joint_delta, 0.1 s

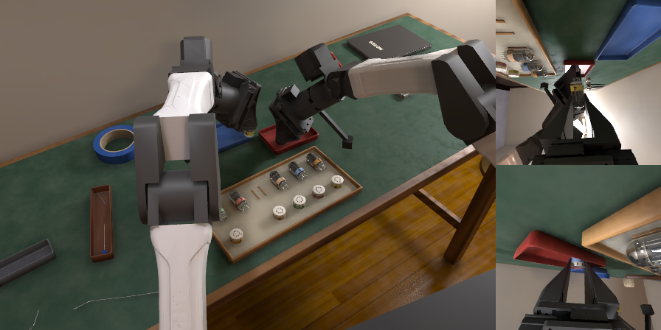R joints 17 60 61 17 68 -22, 637 -72 16, 48 54 -69, -74 67 2, 24. L joints 19 57 50 31 50 -35, 613 18 106, 28 -77 -57, 94 34 0, 21. Camera -59 261 686, 67 -24 -70, -36 -93 -3

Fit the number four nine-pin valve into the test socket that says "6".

R500500500500499500515 L500500500500500500490
